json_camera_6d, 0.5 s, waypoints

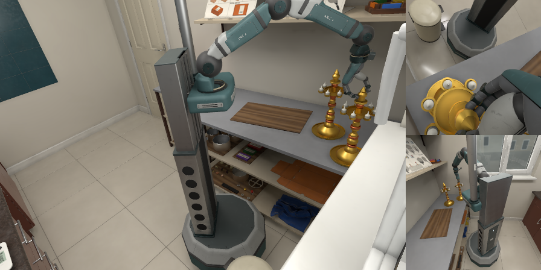R 682 -182 1046, 67 72 18, -63 42 65, 30, tips 15 24 124, 21 70 126, 4 70 125. Base. Camera 865, -15 -83 -53
{"arm": {"position": [0.682, -0.182, 1.046], "rotation": [-0.395, 0.547, -0.738, -0.632, 0.422, 0.651], "gripper": 0.030, "thumb": [0.015, 0.024, 0.124], "index": [0.021, 0.070, 0.126], "middle": [0.004, 0.070, 0.125]}, "base": [0.000, 0.000, 0.000]}

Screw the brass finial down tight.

{"arm": {"position": [0.685, -0.185, 1.048], "rotation": [-0.969, 0.232, -0.091, -0.071, 0.096, 0.993], "gripper": 0.015, "thumb": [0.016, 0.036, 0.121], "index": [0.021, 0.059, 0.123], "middle": [0.004, 0.064, 0.123]}, "base": [0.000, 0.000, 0.000]}
